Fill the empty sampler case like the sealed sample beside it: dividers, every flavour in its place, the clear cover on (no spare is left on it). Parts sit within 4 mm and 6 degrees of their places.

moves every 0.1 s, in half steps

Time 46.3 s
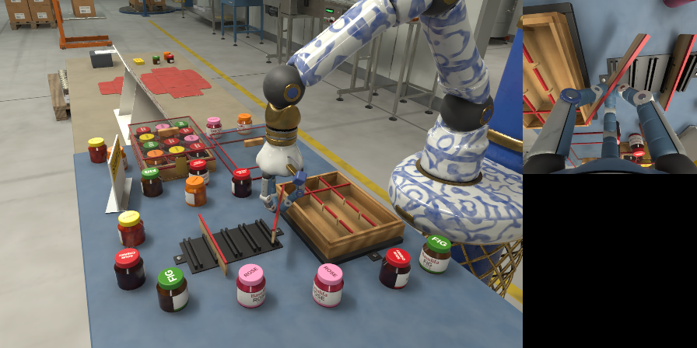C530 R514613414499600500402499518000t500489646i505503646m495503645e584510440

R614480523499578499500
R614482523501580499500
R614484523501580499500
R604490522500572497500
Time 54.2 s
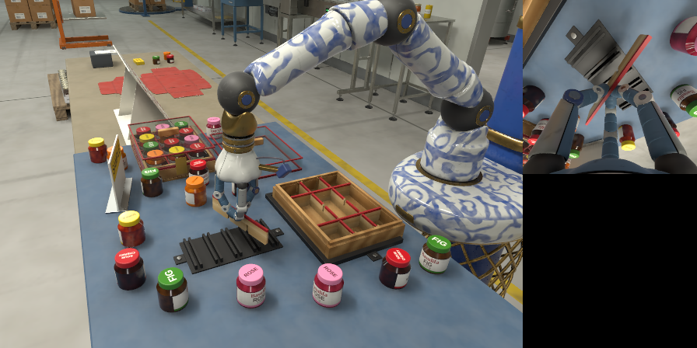C530 R497614412498600499431498427000t500491647i505505646m494505645e565525442

R615478549503426497500
R617478550503426497500
R615480549501428496500
R617482550500426497500
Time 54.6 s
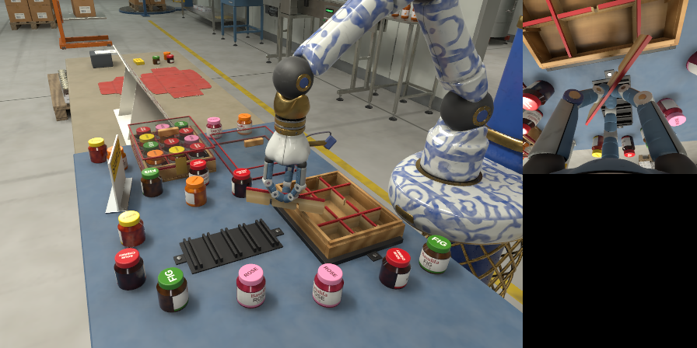C530 R521610422499600499479499402000t500491647i505505646m494505645e582507453

R615482549501426499500
R613484549503426497500
R605490545503432497500
R592498538501440496500
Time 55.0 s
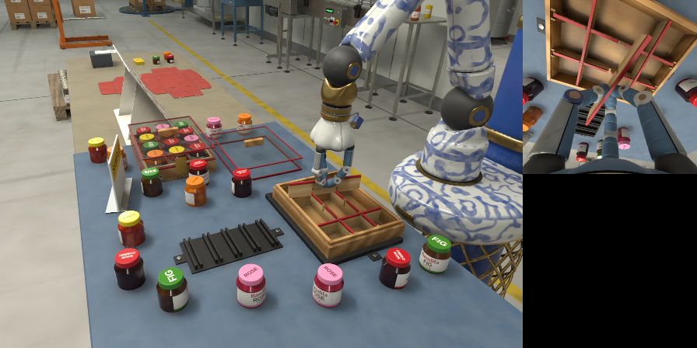C530 R544608432498600500530500405000t500491647i505505646m494505645e602497461

R559518524501462496500
R520534510
R500532500
R499516499500500500500
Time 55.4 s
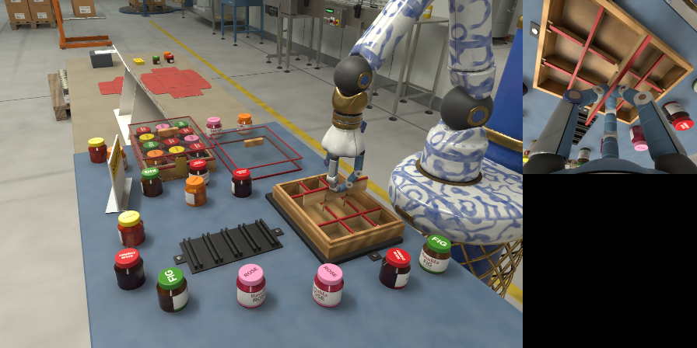C530 R549613434500600500541500409000t500491647i505505646m494505645e604496461

R500506500
R500502500500500500500
hold
R500498500
hold
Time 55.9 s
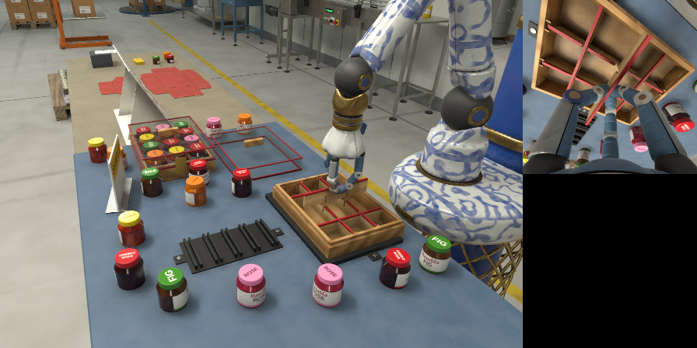C530 R549614434499600500541500409000t500491647i505505646m494505645e604496461

hold
R500510503501500501500
R500522503503500503500
R500530503503500503500
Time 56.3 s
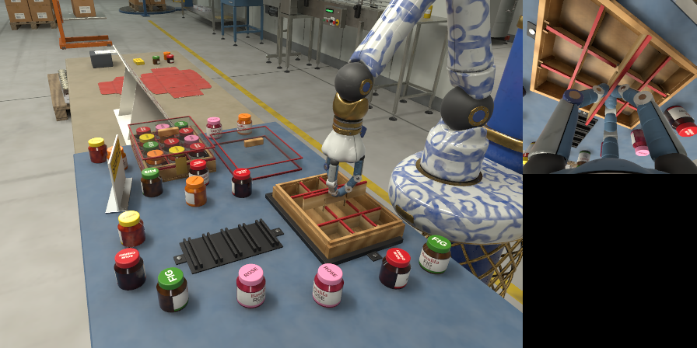C530 R549617435498600501541502409000t500491647i505505646m494505645e602497461

R501532501
R500532500
R500532500
R500524500
